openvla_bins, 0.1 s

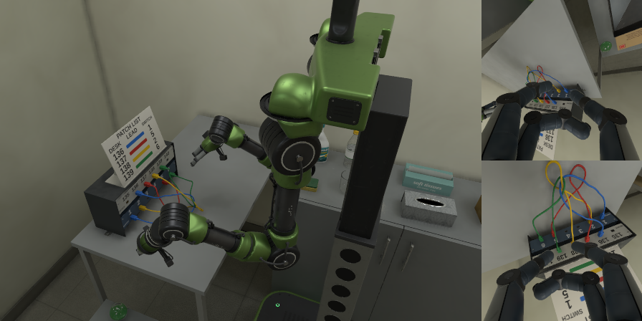R -181 -4 1451, -64 57 52, -43 30 -85, 4, tips 0 -21 145, 12 23 147, -12 -22 97. L -254 248 1107, -13 27 95, -83 50 -25, 4, tips 0 21 145, 12 -23 147, -12 22 97. Base. Camera 1998, 0 -80 -60

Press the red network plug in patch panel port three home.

done
